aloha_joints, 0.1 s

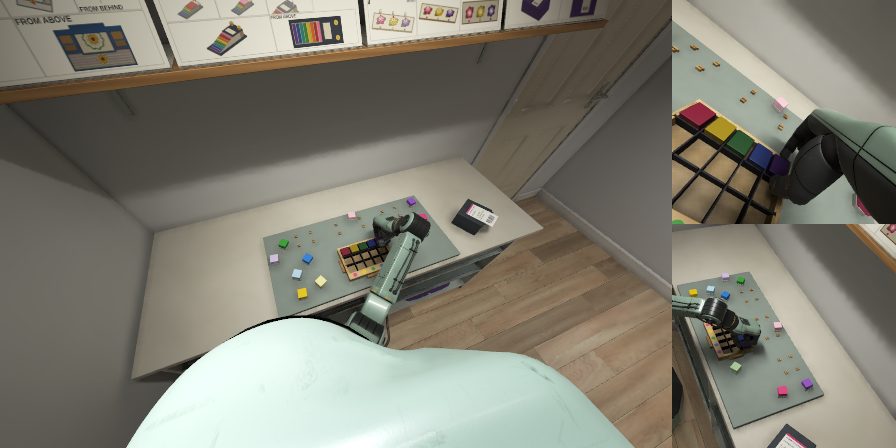R joints 58 20 91 27 -86 -46, 469 -432 58, 0 -1 -100, 99 -15 0, 19, tips 19 30 148, 20 82 150, 8 54 76, -13 52 67. Torso joints 654. Base. Camera 96 -35 826, 54 -28 -79, -46 -89 0
[1.019, 0.347, 1.597, 0.474, -1.495, -0.799, 0.16, 0.019, 0.030, 0.148, 0.020, 0.082, 0.150, 0.008, 0.054, 0.076, -0.013, 0.052, 0.067, 0.654, 0.000, 0.000, 0.000]

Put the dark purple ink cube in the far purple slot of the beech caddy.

[1.018, 0.347, 1.602, 0.473, -1.500, -0.795, 0.20, 0.019, 0.027, 0.148, 0.019, 0.085, 0.150, 0.008, 0.053, 0.079, -0.013, 0.051, 0.069, 0.654, 0.000, 0.000, 0.000]
